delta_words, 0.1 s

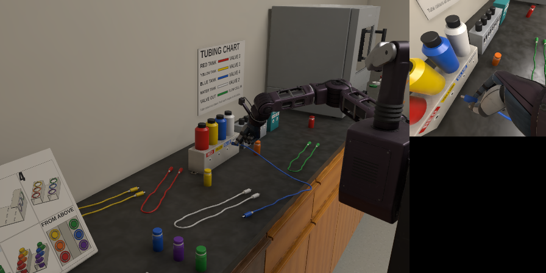R 131 544 1392, -64 76 -12, 40 47 79, 4, tips 13 27 104, 13 48 106, 5 38 55, -8 35 49, -18 35 44. Base. Camera 653, 0 35 94, 100 -1 0

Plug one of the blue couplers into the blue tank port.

R right 2 down 4 away 4 cw 1 close 4t501506498i501494498m500500500r500499500l500500500 B500500500
